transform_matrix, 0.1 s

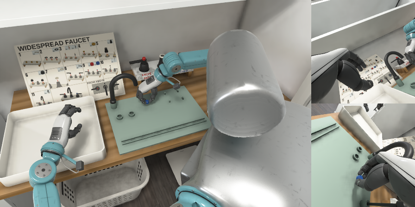R 511 -197 49, 8 -7 -99, 70 71 0, 10, tips 15 33 124, 21 58 125, 4 58 125. L 588 109 148, 35 -78 -51, -37 39 -84, 40, tips 15 -19 124, 21 -75 125, 4 -74 125. Base. Camera 81 375 709, 40 -60 -69, -82 -57 2
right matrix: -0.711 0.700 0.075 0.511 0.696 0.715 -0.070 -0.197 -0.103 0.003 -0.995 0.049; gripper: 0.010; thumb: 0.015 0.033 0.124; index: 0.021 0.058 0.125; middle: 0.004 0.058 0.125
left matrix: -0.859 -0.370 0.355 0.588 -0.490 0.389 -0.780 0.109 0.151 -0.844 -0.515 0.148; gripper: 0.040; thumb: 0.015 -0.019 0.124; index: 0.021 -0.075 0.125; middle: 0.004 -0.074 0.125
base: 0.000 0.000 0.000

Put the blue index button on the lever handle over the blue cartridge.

right matrix: -0.639 0.766 0.068 0.481 0.762 0.643 -0.078 -0.233 -0.103 0.002 -0.995 0.063; gripper: 0.000; thumb: 0.015 0.040 0.122; index: 0.021 0.053 0.123; middle: 0.004 0.056 0.124
left thumb: 0.014 -0.019 0.124; middle: 0.004 -0.075 0.125
